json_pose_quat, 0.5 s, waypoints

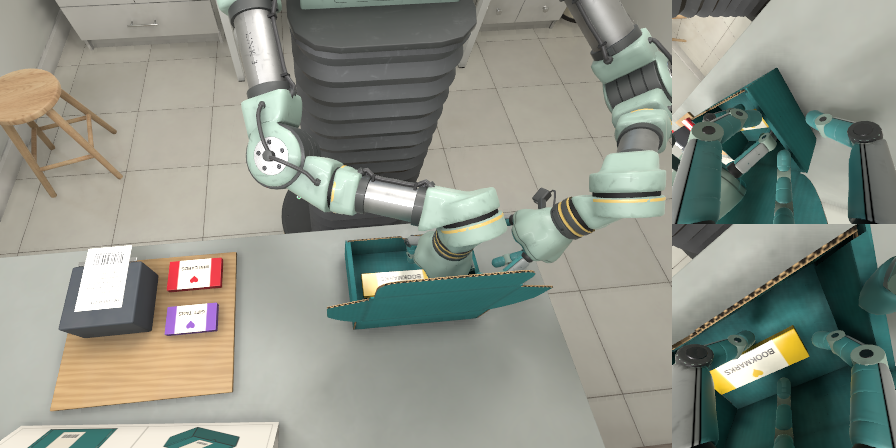R 493 65 32, 0 0 -100, 87 50 0, 73, tips 0 -46 147, 38 22 147, -38 22 147. L 485 161 77, 0 -48 -88, -1 88 -48, 58, tips 0 37 146, 32 -19 147, -32 -19 147. Base. Camera 708 -139 697, -46 5 -89, 10 100 1
{"right": {"position": [0.493, 0.065, 0.032], "rotation": [0.001, 0.501, 0.866, 0.001], "gripper": 0.073, "thumb": [0.000, -0.046, 0.147], "index": [0.038, 0.022, 0.147], "middle": [-0.038, 0.022, 0.147]}, "left": {"position": [0.485, 0.161, 0.077], "rotation": [0.001, -0.003, 0.968, -0.249], "gripper": 0.058, "thumb": [0.000, 0.037, 0.146], "index": [0.032, -0.019, 0.147], "middle": [-0.032, -0.019, 0.147]}, "base": [0.000, 0.000, 0.000]}

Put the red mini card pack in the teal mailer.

{"right": {"position": [0.492, -0.002, 0.106], "rotation": [-0.001, 0.497, 0.868, 0.001], "gripper": 0.086, "thumb": [0.000, -0.051, 0.146], "index": [0.043, 0.025, 0.146], "middle": [-0.044, 0.026, 0.146]}, "left": {"position": [0.485, 0.162, 0.071], "rotation": [0.002, -0.003, 0.970, -0.243], "gripper": 0.056, "index": [0.031, -0.014, 0.147], "middle": [-0.035, -0.016, 0.147]}}
